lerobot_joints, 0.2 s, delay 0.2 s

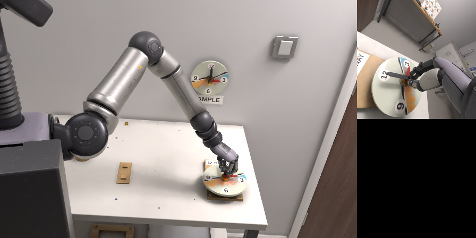R joints 136 32 -58 108 -54 -17 126, 167 -594 81, 1 -5 -100, -67 -74 3, 9, tips 12 27 104, 20 49 106, 5 47 105, -9 36 49. Torso joints 784. Base. Camera -627 -185 830, 81 -23 -54, -24 -97 6
{"j1.pos": 135.8, "j2.pos": 31.7, "j3.pos": -58.2, "j4.pos": 107.6, "j5.pos": -53.5, "j6.pos": -16.9, "j7.pos": 125.8, "grip.pos": 11, "thumb_x.pos": 12.4, "thumb_y.pos": 27.2, "thumb_z.pos": 104.5, "index_x.pos": 19.9, "index_y.pos": 49.1, "index_z.pos": 105.6, "middle_x.pos": 4.9, "middle_y.pos": 47.4, "middle_z.pos": 105.1, "ring_x.pos": -8.6, "ring_y.pos": 35.6, "ring_z.pos": 49.2, "t1.pos": 784.4, "forward.pos": 0.0, "left.pos": 0.0, "turn_left.pos": 0.0}

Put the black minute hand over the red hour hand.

{"j1.pos": 135.3, "j2.pos": 31.8, "j3.pos": -58.0, "j4.pos": 107.5, "j5.pos": -53.5, "j6.pos": -16.6, "j7.pos": 126.1, "grip.pos": 0, "thumb_x.pos": 12.7, "thumb_y.pos": 32.7, "thumb_z.pos": 103.0, "index_x.pos": 19.4, "index_y.pos": 45.6, "index_z.pos": 104.3, "middle_x.pos": 4.9, "middle_y.pos": 45.7, "middle_z.pos": 104.8, "ring_x.pos": -8.6, "ring_y.pos": 35.7, "ring_z.pos": 49.2, "t1.pos": 784.4, "forward.pos": 0.0, "left.pos": 0.0, "turn_left.pos": 0.0}
